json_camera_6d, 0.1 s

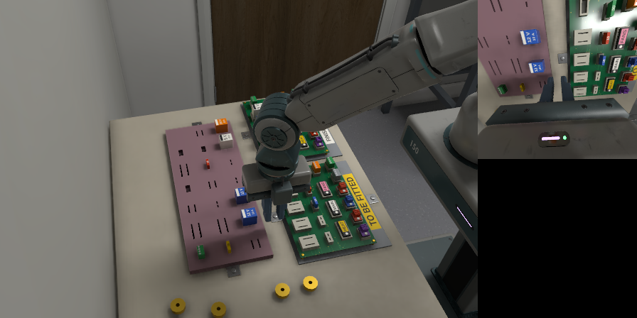R 65 101 858, 1 70 71, 98 -17 15, 14. Base. Camera 730, 0 -70 -71
{"arm": {"position": [0.065, 0.101, 0.858], "rotation": [-0.220, -0.690, 0.689, 0.975, -0.165, 0.146], "gripper": 0.014}, "base": [0.000, 0.000, 0.000]}

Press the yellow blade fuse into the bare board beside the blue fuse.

{"arm": {"position": [0.022, 0.118, 0.842], "rotation": [-0.220, -0.688, 0.691, 0.975, -0.162, 0.150], "gripper": 0.014}, "base": [0.000, 0.000, 0.000]}
